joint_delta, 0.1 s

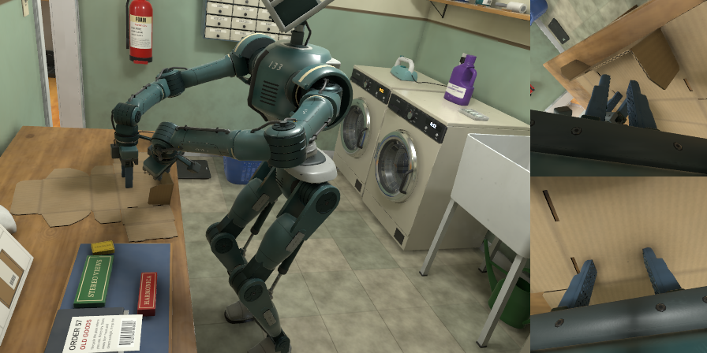R joints 69 12 -81 69 69 -87 56, 522 -40 815, 1 0 -100, 0 100 0, 59. L joints 84 47 -99 98 119 -55 -17, 447 94 898, -11 -62 -78, 79 42 -45, 23. Torso joints 376. Base. Camera 704 1148 1463, -43 -78 -45, -90 42 14

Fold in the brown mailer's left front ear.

R491495491488494507497501 L507503501536433492387515 B500500500
